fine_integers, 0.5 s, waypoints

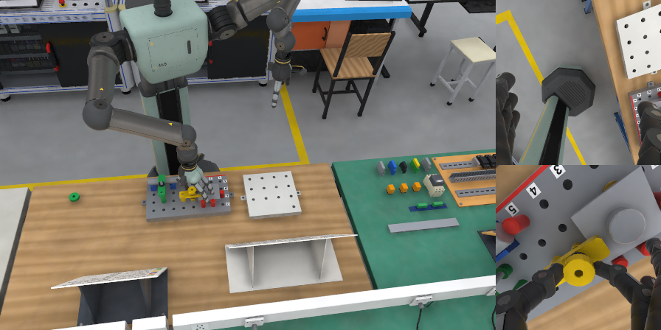R 520 -112 96, 0 0 -100, 78 63 0, 28, tips 0 -23 144, 23 78 145, 0 22 146, -23 78 145. L 405 330 353, 0 0 -100, 72 -69 0, 126, tips 0 76 145, 23 -74 147, 0 -74 147, -23 -74 147. Base. Camera 1429 -395 1379, -55 33 -77, 47 88 4
51950,-11224,9557,-13518,-28355,-27,2807,0,-2339,14417,2303,7769,14529,0,2238,14641,-2303,7768,14499,40491,33029,35304,-28871,-12366,8,12610,0,7569,14489,2303,-7406,14655,0,-7406,14655,-2303,-7406,14655,0,0,0

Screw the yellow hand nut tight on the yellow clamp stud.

51963,-11224,9567,-13660,-28283,3,4377,0,-3100,14425,2303,9169,13729,0,3058,14601,-2303,9369,13599,40497,33003,35310,-28863,-12363,1,12610,0,7575,14486,2303,-7408,14653,0,-7408,14653,-2303,-7408,14653,-3,7,-1
